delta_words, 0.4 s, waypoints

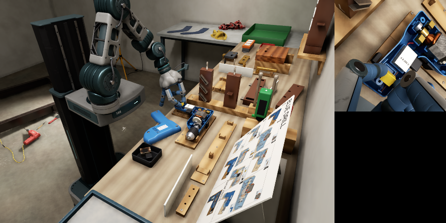R 48 557 926, 43 87 -26, -53 0 -85, 20, tips 0 -19 159, -24 0 99, 0 20 158, -124 0 138. Base. Camera 624, -2 55 83, 100 3 0

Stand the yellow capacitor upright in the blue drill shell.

R right 0 close 4t500502500i500500500m500498500r500500500 B500500500
